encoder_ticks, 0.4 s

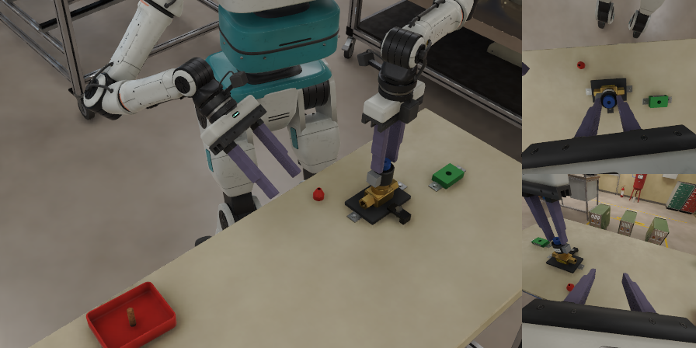R joints 15 42 -9 126 -129 69 4, 524 -202 127, 69 42 -59, 52 -85 0, 63. L joints 88 7 -81 65 84 -97 80, 537 16 117, 0 0 -100, -39 92 0, 36. Torso joints 360. Base. Camera 1388 -600 1004, -69 28 -67, 38 93 0
2215,2531,1948,3484,582,2834,2090,63,3052,2123,1130,2785,3008,941,2963,36,360,0,0,2048

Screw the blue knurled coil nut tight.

2214,2531,1948,3483,581,2832,2089,63,3040,2121,1148,2784,2989,930,3546,36,361,0,0,2048
